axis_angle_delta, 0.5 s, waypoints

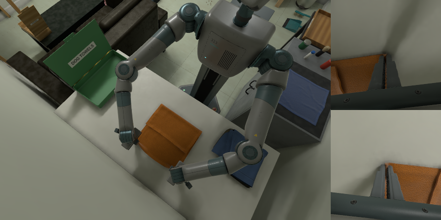R 716 -163 15, -5 0 -100, -100 1 5, 5. L 718 160 15, -6 0 -100, 100 -1 -6, 5. Base. Camera 754 69 1112, -29 -17 -94, -58 81 3

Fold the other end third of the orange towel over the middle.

right position: -0.2 -0.1 1.8; rotation: -0.23 -0.97 0.01 1.7; gripper: 0.0
left position: -0.2 0.0 1.8; rotation: 0.02 -1.00 0.01 1.8; gripper: 0.4
base: 0.0 0.0 0.0
